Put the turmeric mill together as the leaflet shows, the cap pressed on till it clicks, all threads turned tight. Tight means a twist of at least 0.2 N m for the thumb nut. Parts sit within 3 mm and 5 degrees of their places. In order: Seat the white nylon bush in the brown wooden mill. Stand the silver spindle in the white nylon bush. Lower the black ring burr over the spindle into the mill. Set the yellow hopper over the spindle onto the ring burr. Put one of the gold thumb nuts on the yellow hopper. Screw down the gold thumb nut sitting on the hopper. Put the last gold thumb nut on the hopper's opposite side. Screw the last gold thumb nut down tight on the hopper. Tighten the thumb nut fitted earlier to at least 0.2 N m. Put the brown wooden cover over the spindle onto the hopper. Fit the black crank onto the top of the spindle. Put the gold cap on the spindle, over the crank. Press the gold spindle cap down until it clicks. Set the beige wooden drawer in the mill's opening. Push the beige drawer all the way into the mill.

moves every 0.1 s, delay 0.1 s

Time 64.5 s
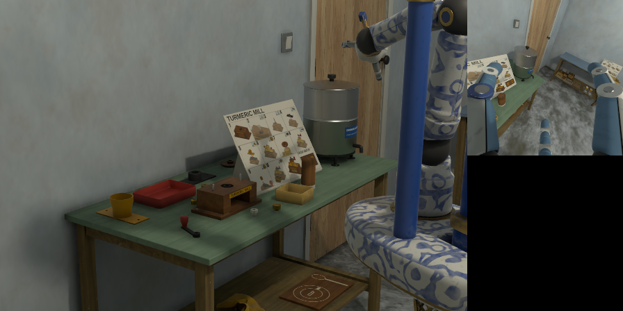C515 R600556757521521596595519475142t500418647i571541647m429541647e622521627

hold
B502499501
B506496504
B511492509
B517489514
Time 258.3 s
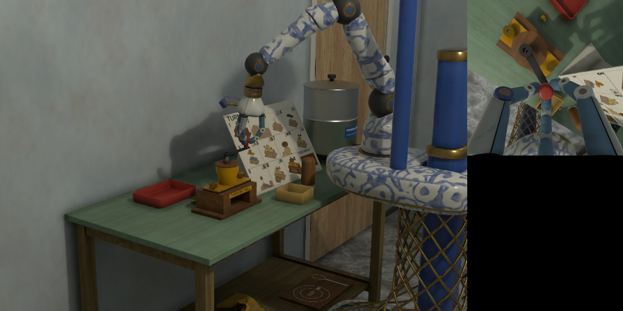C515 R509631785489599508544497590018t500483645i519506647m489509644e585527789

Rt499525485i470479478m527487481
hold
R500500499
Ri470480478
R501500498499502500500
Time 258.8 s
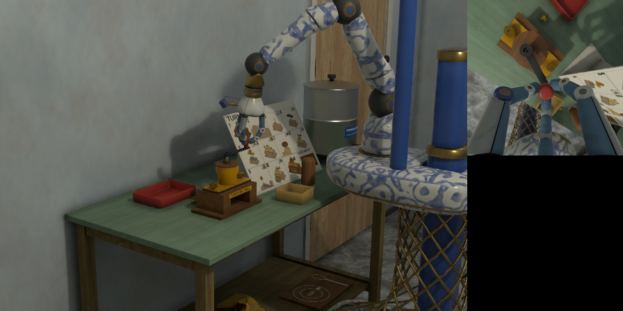C515 R509631785489599508544498590018t500483645i519506647m489509644e585527789

R502500497498506500500
R503500497497507500500i469480477m526486481
R502500497497506500500
R501499498498504501500
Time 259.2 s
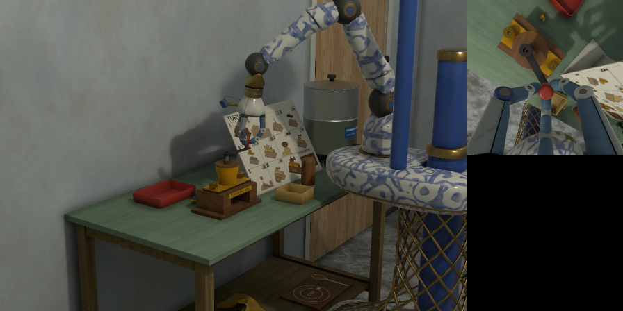C515 R509631784489599506550500586018t500483645i519506647m489509644e585526789

R501499499i468481476
hold
R500500500
hold
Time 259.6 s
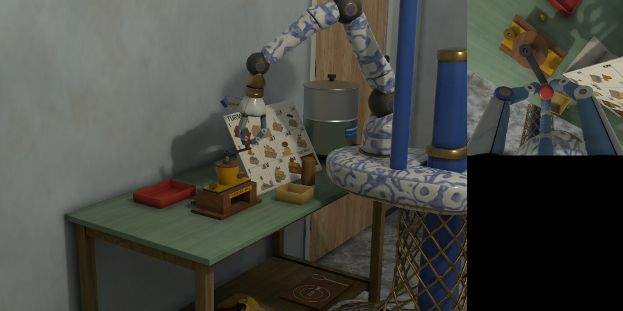C515 R510631784488599505554502584018t500483645i518506647m488509644e586526789

Ri468482477m525485482
hold
Ri467482476
hold
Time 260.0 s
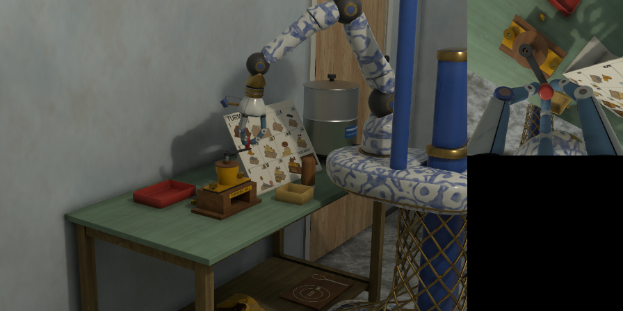C515 R510631784488599505553502584018t500483645i518507647m488508645e586526789

R500499501
R499500501501499499500
R499500502
R499500502501499500500t501525485i466483476
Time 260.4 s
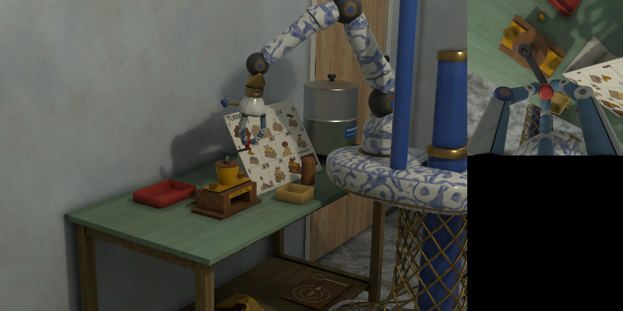C515 R510631784489599506553501585018t500483645i518507647m488508645e585526789

hold
hold
hold
Rt501524485m525484482
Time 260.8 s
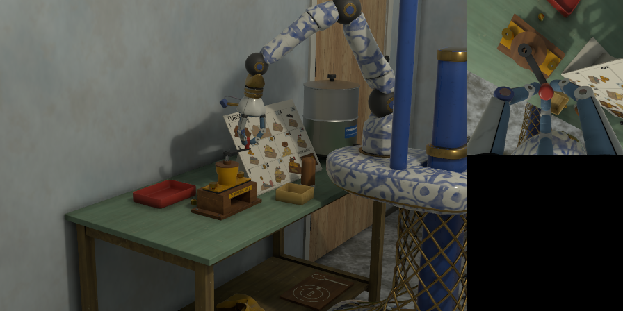C515 R509631784489599507552500585018t500484645i518507647m488509645e585527789

hold
Rt501524485i466483475
hold
hold
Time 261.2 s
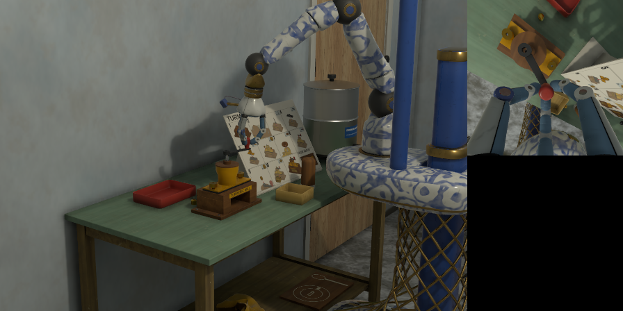C515 R509631784489599507552500585018t500484645i517508647m487509645e585527789

R500499498502501499500t501524485m525483481
R500498496504502498500t501524485
R500500496503501498500t501524485i466483474
R500502498t501524485
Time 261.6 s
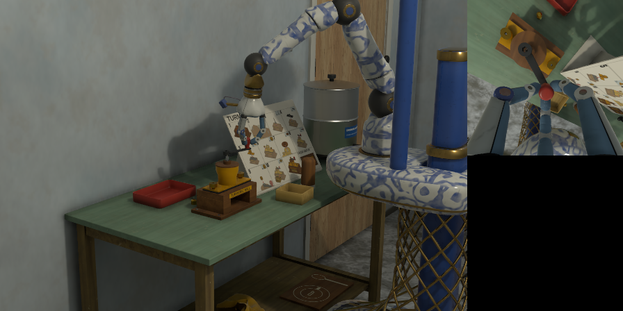C515 R509631783491599510554496584018t500484645i517508647m487508645e584527787

R499503500t502524485
R500502500t502524486i466483475
R501501501t502523486
R503501501t502523486
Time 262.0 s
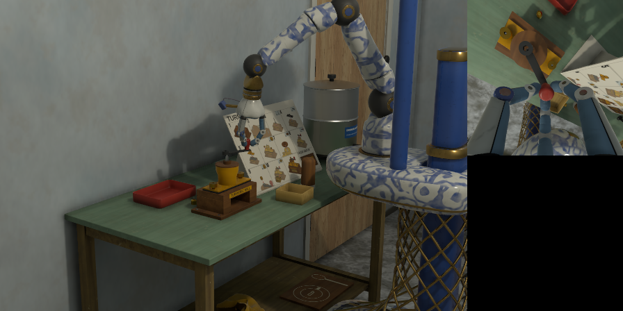C515 R509632783491599510553496584018t500484645i516509647m486508646e583528787

R503501502t502523486i466482474
R503501502t502523486
R503504501499500503500t502523486
R503508501497500506500t502523486
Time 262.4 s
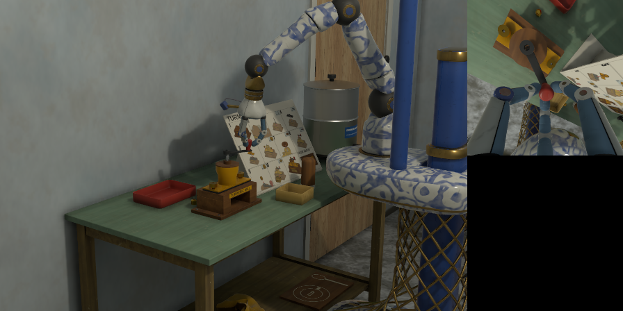C515 R510633784491599510553496584018t500484645i516509647m486508646e584527787

R502509501497500506500t502523487m528485480
R501508501498500505500t502522487
R500506500499500502500t502522487i467480474
R499504500501500499500t502522487
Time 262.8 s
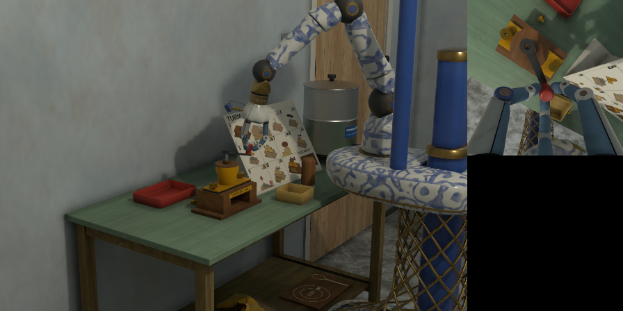C515 R511636784482598506553504584018t500485644i515511647m485508646e587526788

R499503500501500498500t502521488
Rt502521488i468480475m529484479
Rt502521488m529484478
Rt502521488i468479474
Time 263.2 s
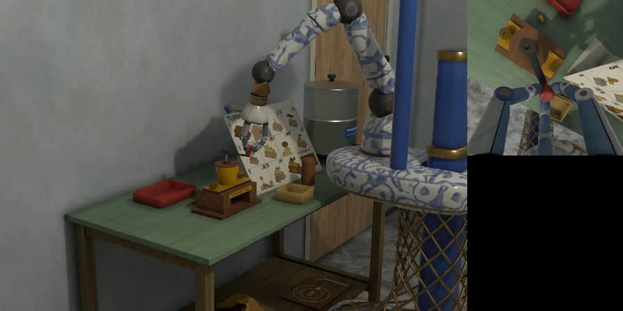C515 R511637784483598507553503585018t500486644i515511647m485508647e586526788

Rt502521488m530485478
Rt502520488
Rt502520488
Rt502520489i469479475
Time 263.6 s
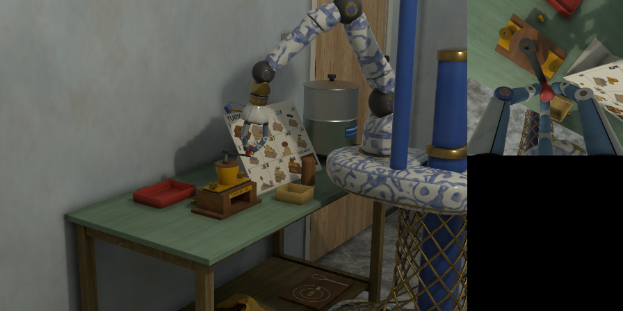C515 R511637784483598507553503585018t500486644i515511647m485509647e586526788

Rt502520489
R500498500t502520489m530485478
R500495500t502520489
R499492500501501498500t502520489i468479474
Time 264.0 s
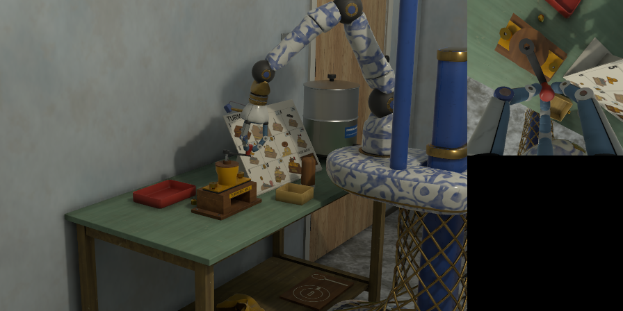C515 R511636784483598507553503585018t500485644i515510647m485509647e586526788

R498489500t502520489
R499487499501500498500t502521488
R499486499501500498500t502521488m529486479
R499489499t502521488
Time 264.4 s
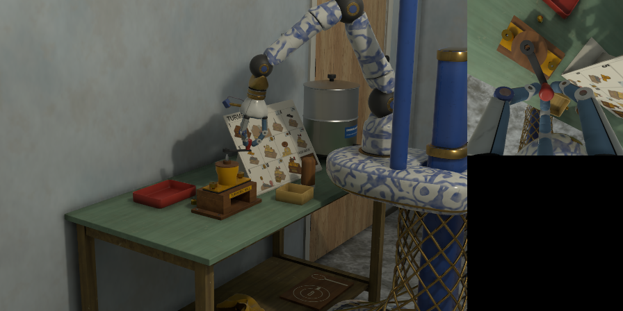C515 R510631784486599508554501584018t500484645i516509647m486508646e587526788

R499492500500501499500t502521488
Rt502521488
R500498500t502521488
R500499500t502521488i467480473
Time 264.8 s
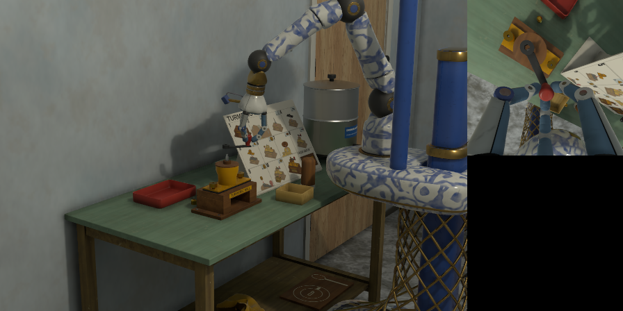C515 R510629784487599509555500584018t500484645i516509647m486508646e588525788

Rt502521488
Rt502521488m529487479
Rt502521489i467480474
Rt502521488
Rt502521488i467481474
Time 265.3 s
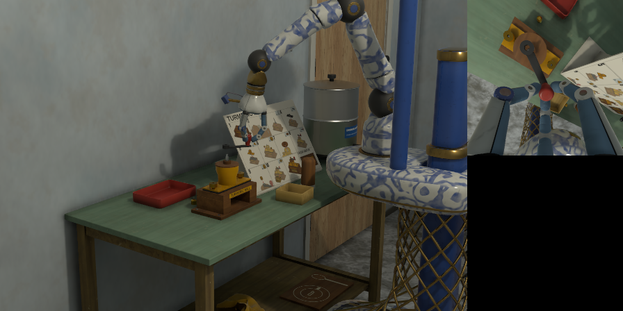C515 R510628784487599509555500584018t500484645i516509647m486508646e588525788

Rt502521488
Rt502521488
Rt502521488
R499500500501498497500t502521488i467481473
R498501500503497493500t502521488
R497501499503496490500t502521489e482509499
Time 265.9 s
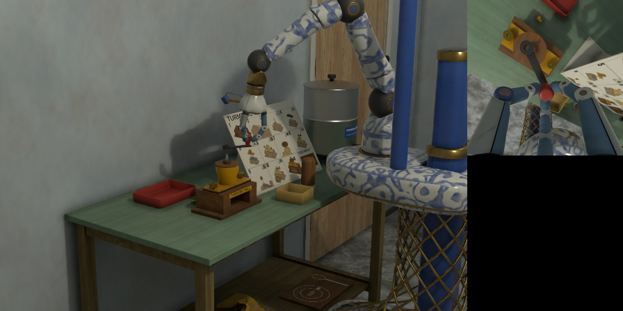C515 R510629784489599509554498584018t500484645i516509647m486508646e587526788

R497502499503496490500t502521488i467481474
R498502501502498494500t502521488
R499503500t502521488
R500503500t502521488
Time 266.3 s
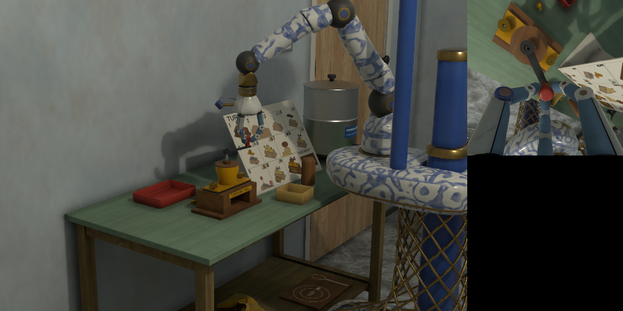C515 R509629784501599513549488587018t500484645i516509646m486508646e580530787

R500504500500500500500t502521489m528487480
R500504500t502521489
R499503500t502521489
R500503500t502521488
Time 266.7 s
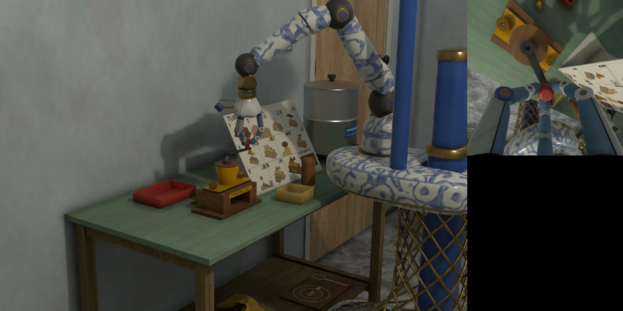C515 R509631783501599513549488587018t500484645i516509646m486508646e579530787

R500503500t502521488
R501502500t502521488
R502501501t502521488
R503500501t502521488
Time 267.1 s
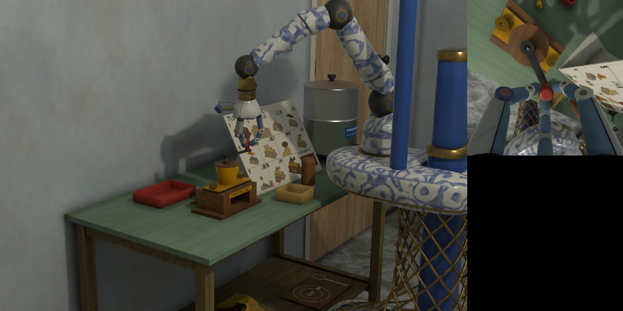C515 R509633783501599513549488587018t500484645i516509646m486508646e578531787

R503500502t502521488
R503503502499500503500t502521488
R503507501497500506500t502521488
R503508501497500506500t502521488
